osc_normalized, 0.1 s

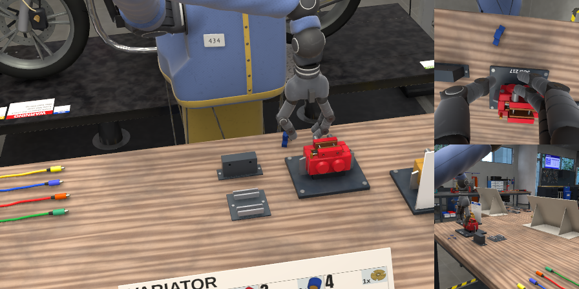R 609 117 101, -1 0 -100, 1 100 0, 40, tips 0 -33 177, 15 31 178, -15 27 177. Camera 1875 -270 1034, -80 9 -59, 16 99 -6

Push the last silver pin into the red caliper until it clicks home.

[-0.045, 0.000, 0.013, 0.007, 0.001, 0.032, 0.32, 0.000, 0.000, 0.000, 0.000, 0.000, 0.000, 0.000, 0.015, -0.005]
